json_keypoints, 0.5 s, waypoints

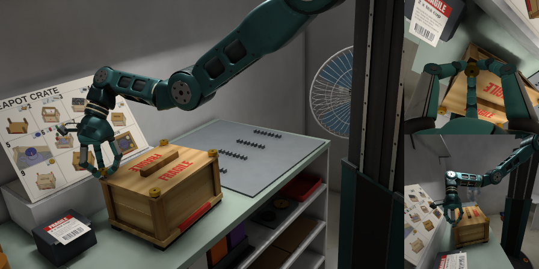R 502 -370 185, 4 -1 -100, -81 -59 -2, 20, tips 0 -18 150, 16 9 151, -17 10 150. Base. Camera 453 574 619, -23 -90 -37, -95 29 -11
{"arm": {"points": [498.1, -367.9, 305.3, 518.7, -357.6, 185.8, 486.0, -381.5, 185.0], "thumb": [0.0, -18.0, 150.5], "index": [16.0, 9.2, 150.9], "middle": [-16.5, 9.5, 150.3]}, "base": [0.0, 0.0, 0.000]}

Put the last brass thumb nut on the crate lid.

{"arm": {"points": [499.7, -367.2, 298.2, 515.1, -366.1, 178.5, 490.4, -373.1, 178.0], "thumb": [-1.0, 4.3, 137.5], "index": [-16.0, -2.7, 130.0], "middle": [16.4, -9.4, 124.1]}, "base": [0.0, 0.0, -0.001]}
